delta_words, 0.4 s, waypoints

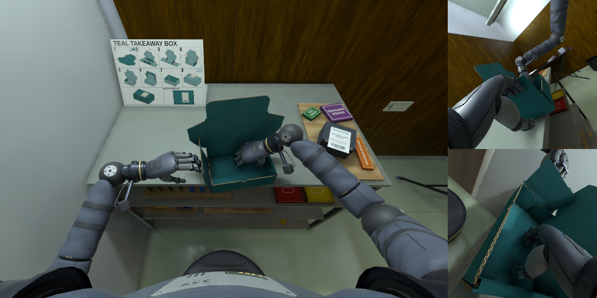R 99 621 370, -1 99 13, -100 -1 -4, 61, tips 14 9 124, 19 87 125, 4 84 125, -13 85 122, -27 87 109. L -111 540 288, 65 74 17, -72 67 -18, 70, tips 15 -4 124, 21 -88 125, 4 -90 125, -12 -90 122, -27 -92 108. Base. Head 0 54. Camera 1438, 0 81 59, 100 0 0

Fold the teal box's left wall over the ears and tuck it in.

R right 3 down 12 near 2 tipnear 1 ccw 1 tipright 1 close 3t500502500i501496500m500499500r500500500l500500500 L right 10 up 6 away 14 cw 5 open 1t500501500i500500501m500501500r500500500l500500500 B500500500
